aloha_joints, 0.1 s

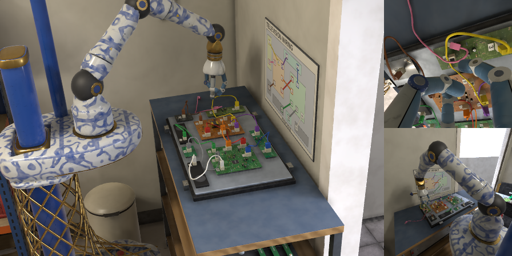R joints -35 44 -26 85 22 61 52, 545 165 115, -8 -1 -100, 65 -76 -5, 27, tips 0 15 123, 21 12 147, -21 12 147. Torso joints 590. Base. Camera 107 -1742 1053, 15 86 -49, 98 -21 -6
[-0.619, 0.771, -0.459, 1.483, 0.379, 1.060, 0.915, 0.19, 0.000, 0.015, 0.123, 0.021, 0.012, 0.147, -0.021, 0.012, 0.147, 0.590, 0.000, 0.000, 0.000]

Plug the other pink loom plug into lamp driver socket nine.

[-0.561, 0.783, -0.384, 1.436, 0.328, 1.103, 0.672, 0.19, 0.000, 0.015, 0.124, 0.021, 0.012, 0.147, -0.022, 0.011, 0.147, 0.590, 0.000, 0.000, 0.000]
